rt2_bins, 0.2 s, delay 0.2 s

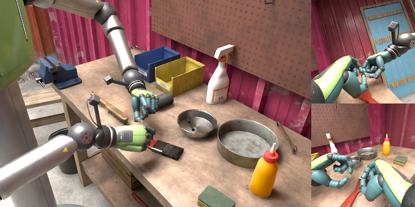R 471 -7 66, 24 72 -66, 97 -12 22, 0, tips 17 37 106, 19 52 108, 6 44 68, -10 41 61, -21 40 55. L 458 21 91, 13 -78 -61, -51 48 -72, 6, tips 18 -31 107, 18 -61 108, 6 -44 69, -10 -41 61, -21 -40 55. Camera 570 -672 636, -8 83 -56, 100 10 0

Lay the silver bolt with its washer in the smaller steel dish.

0 127 129 128 128 128 128 255 128 128 128 128 128 128 128 128 128 128 128 128 128 128 128 128 127 127 128 128 128 249 128 128 128 128 128 128 128 128 128 128 128 128 128 128 128
